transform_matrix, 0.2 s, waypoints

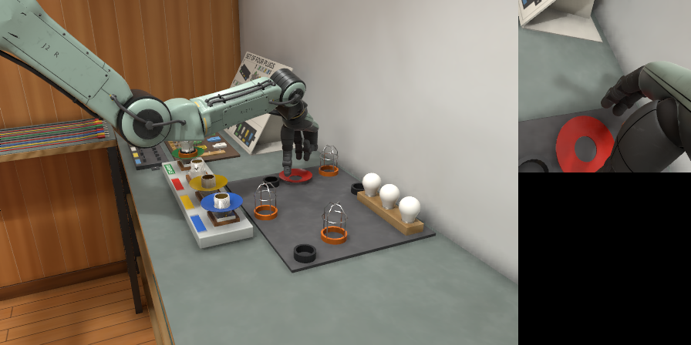R 701 332 58, -1 0 -100, 56 83 -1, 102, tips 19 -4 149, 31 116 150, 8 117 149, -13 49 80. Base. Camera 419 -762 512, 15 91 -39, 98 -17 -3
matrix: -0.825 0.565 -0.010 0.701 0.565 0.825 -0.005 0.332 0.005 -0.009 -1.000 0.058; gripper: 0.102; thumb: 0.019 -0.004 0.149; index: 0.031 0.116 0.150; middle: 0.008 0.117 0.149; ring: -0.013 0.049 0.080
base: 0.000 0.000 0.000

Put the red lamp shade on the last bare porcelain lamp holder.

matrix: -0.828 0.561 0.002 0.702 0.561 0.828 -0.004 0.332 -0.004 -0.002 -1.000 0.045; thumb: 0.020 -0.004 0.149; index: 0.031 0.117 0.150
